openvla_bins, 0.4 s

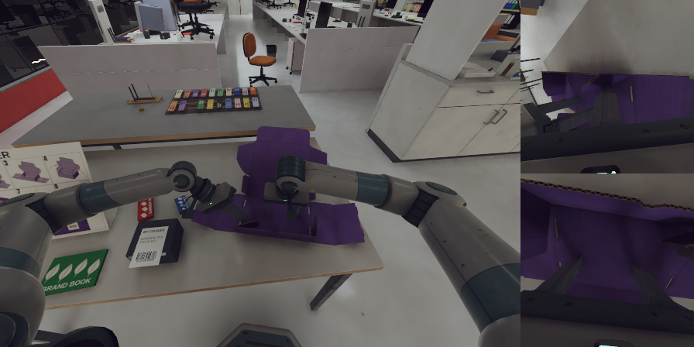R 81 140 691, 3 55 84, -99 -9 10, 100. L -41 161 644, 67 59 45, -73 40 55, 0. Base. Head 7 44. Camera 1382, 0 -71 -70

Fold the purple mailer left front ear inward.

128 128 128 128 128 128 199 120 101 135 128 128 128 0 128 128 128 128 128
